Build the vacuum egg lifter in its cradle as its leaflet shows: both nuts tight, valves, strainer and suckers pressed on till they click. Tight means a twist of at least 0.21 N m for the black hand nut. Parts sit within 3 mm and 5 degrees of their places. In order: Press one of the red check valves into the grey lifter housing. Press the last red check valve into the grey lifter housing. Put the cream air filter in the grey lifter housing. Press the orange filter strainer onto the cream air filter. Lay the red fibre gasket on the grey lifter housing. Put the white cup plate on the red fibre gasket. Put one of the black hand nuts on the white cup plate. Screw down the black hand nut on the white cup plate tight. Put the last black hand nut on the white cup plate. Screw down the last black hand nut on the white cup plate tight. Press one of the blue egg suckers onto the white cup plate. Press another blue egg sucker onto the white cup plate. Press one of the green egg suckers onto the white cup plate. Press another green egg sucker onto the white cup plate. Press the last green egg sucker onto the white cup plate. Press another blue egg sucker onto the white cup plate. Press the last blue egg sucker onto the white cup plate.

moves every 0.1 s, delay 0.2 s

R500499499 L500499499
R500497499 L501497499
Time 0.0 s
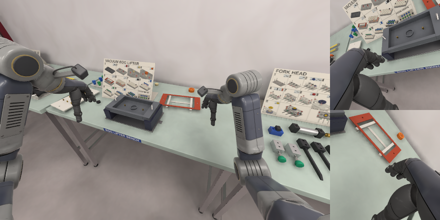C538 R548591359500600500492500600096t515488623i521606624m504606625r487607622l472604602e573606302 L427569341500600500508500400096t515512623i521394624m504394625r487393622l472396602e393579285 E496538

R501493499e500493500 L501492499e500493500
R501486499e500486499 L501486499e500487500
R501479498e500480500 L500480498e500481500
R500475498e500477502 L500475498e501477502
R500474499e500476503 L500473499e501475502
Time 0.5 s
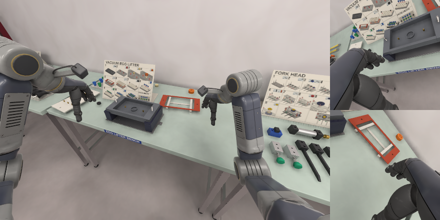C538 R548590359500600500492500600096t515488623i521606624m504606625r487607622l472604602e573606302 L427569341500600500508500400096t515512623i521394624m504394625r487393622l472396602e393580285 E496538

R500477499e499478502 L501476499e501478501
R500479499e499480500 L500479499e500480500
R500479499e500480500 L500480499e500481500
R500481499e500481499 L500482498e500482500
R501480499e500480500 L501480498e500481500
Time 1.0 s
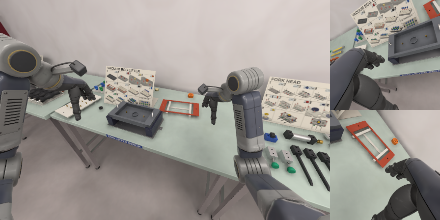C538 R548589359500600500492500600096t515488623i521606624m504606625r487607622l472604602e573605303 L427567341500600500508500400096t515512623i521394624m504394625r487393622l472396602e393579285 E496538

R501479499e500480500 L500479499e500480500
R501479499e500480500 L500479499e501480501
R500481499e500481499 L501480499e501481500
R500480499e500480499 L501479499e500480500
R500481498e500481499 L500481498e500481499
